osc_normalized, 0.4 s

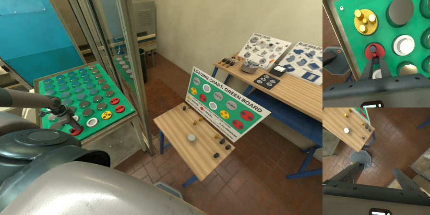R 333 -358 485, 0 0 -100, 0 -100 0, 128. L 241 748 58, 0 0 -100, 56 83 0, 23. Base. Head 25 50. Camera 123 34 762, 58 27 -77, 42 -91 0

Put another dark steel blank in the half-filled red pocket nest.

[0.000, -0.002, 0.000, 0.000, 0.000, 0.000, -1.00, 0.001, -0.005, -0.018, 0.000, 0.000, 0.000, 1.00, 0.000, 0.000, 0.000, 0.000, 0.000]
